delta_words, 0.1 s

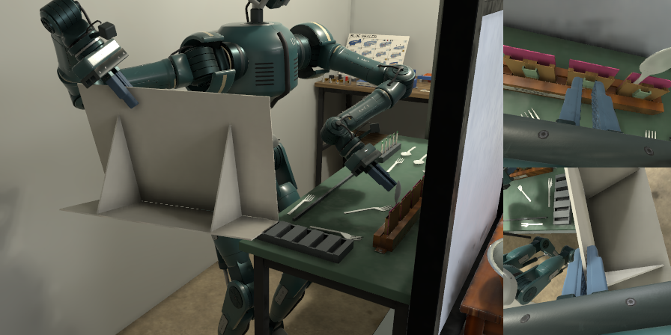R -247 231 1037, 58 81 3, -31 26 -92, 3. L 361 515 1258, 67 59 -45, -56 1 -83, 13. Base. Camera 623, 0 34 94, 100 1 0

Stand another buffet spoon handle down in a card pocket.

R up 1 tipaway 0 close 3 L right 31 down 2 away 49 tipaway 3 tipleft 3 open 18 B500500500
